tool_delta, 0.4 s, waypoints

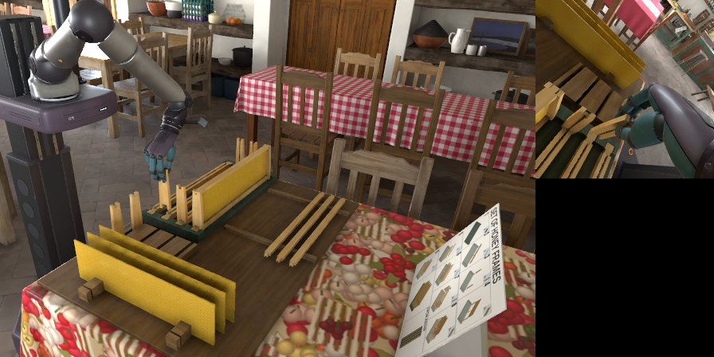R -289 580 1126, -3 100 -2, -41 -3 -91, 5, tips 14 36 124, 24 56 125, 5 55 126, -10 43 56, -22 42 51. Base. Camera 1526, 2 45 89, 100 -5 0

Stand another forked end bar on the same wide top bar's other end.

R500494521500500508495t502518493i498490496m500491495r500500500l500500500 B500500500
